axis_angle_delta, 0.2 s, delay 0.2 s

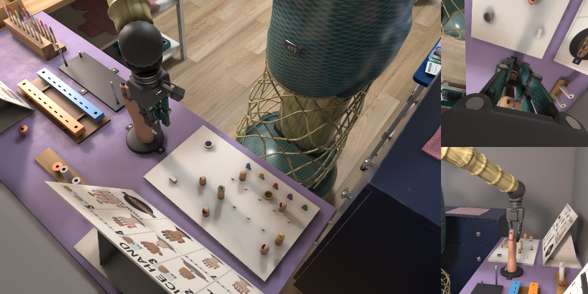R 650 -94 970, 0 0 -100, 100 3 0, 17. Camera 952 375 1628, -44 -37 -82, -67 74 2

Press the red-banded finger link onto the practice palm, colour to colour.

position: 0.0 0.0 -0.7; rotation: -0.36 0.67 -0.65 0.1; gripper: 0.0
